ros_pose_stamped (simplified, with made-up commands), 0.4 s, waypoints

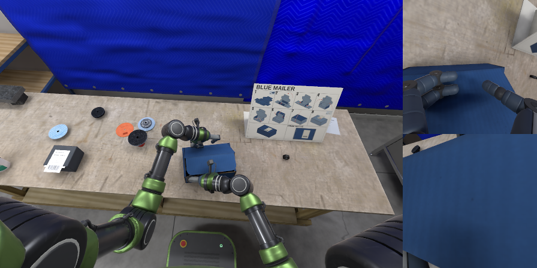R 406 32 997, 55 44 -71, 36 -89 -27, 40, tips 0 -29 130, 12 28 130, -12 28 130. L 546 -4 1014, 22 -31 -92, 8 -94 34, 38, tips 0 29 129, 12 -28 131, -12 -25 128. Base. Head 3 57. Camera 101 3 1792, 54 3 -84, 5 -100 0
right_pose: {position: {x: 0.4056, y: 0.0318, z: 0.9967}, orientation: {x: -0.915, y: -0.127, z: -0.329, w: 0.195}}
right_gripper: {position: 0.0398}
right_thumb: {thumb_x: 0.0000, thumb_y: -0.0288, thumb_z: 0.1295}
right_index: {index_x: 0.0115, index_y: 0.0282, index_z: 0.1302}
right_middle: {middle_x: -0.0115, middle_y: 0.0280, middle_z: 0.1300}
left_pose: {position: {x: 0.5460, y: -0.0044, z: 1.0141}, orientation: {x: 0.979, y: 0.058, z: 0.101, w: 0.165}}
left_gripper: {position: 0.0380}
left_thumb: {thumb_x: 0.0000, thumb_y: 0.0287, thumb_z: 0.1289}
left_index: {index_x: 0.0115, index_y: -0.0280, index_z: 0.1308}
left_middle: {middle_x: -0.0115, middle_y: -0.0249, middle_z: 0.1284}
base: {forward: 0.0000, left: 0.0000, turn_left: 0.000}
head: {pan: 0.050, tilt: 1.000}

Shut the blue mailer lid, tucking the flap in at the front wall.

right_pose: {position: {x: 0.3976, y: 0.0314, z: 0.9927}, orientation: {x: -0.923, y: -0.125, z: -0.308, w: 0.196}}
right_gripper: {position: 0.0401}
right_thumb: {thumb_x: 0.0000, thumb_y: -0.0290, thumb_z: 0.1296}
right_index: {index_x: 0.0115, index_y: 0.0283, index_z: 0.1301}
right_middle: {middle_x: -0.0115, middle_y: 0.0284, middle_z: 0.1303}
left_pose: {position: {x: 0.5420, y: -0.0046, z: 1.0021}, orientation: {x: 0.979, y: 0.055, z: 0.100, w: 0.166}}
left_gripper: {position: 0.0396}
left_thumb: {thumb_x: 0.0000, thumb_y: 0.0289, thumb_z: 0.1290}
left_index: {index_x: 0.0115, index_y: -0.0284, index_z: 0.1309}
left_middle: {middle_x: -0.0115, middle_y: -0.0290, middle_z: 0.1318}
base: {forward: -0.0001, left: 0.0003, turn_left: 0.000}
